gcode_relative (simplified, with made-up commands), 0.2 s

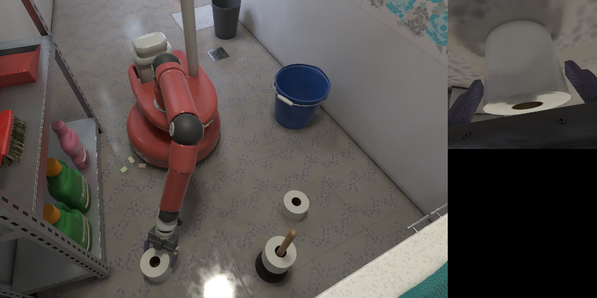R 595 -303 72, 36 -44 -82, 77 64 0, 110. Camera 956 -221 1245, -50 27 -82, 46 89 1

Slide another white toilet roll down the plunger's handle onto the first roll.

G91 G1 X2.5 Y-2.8 Z-0.1
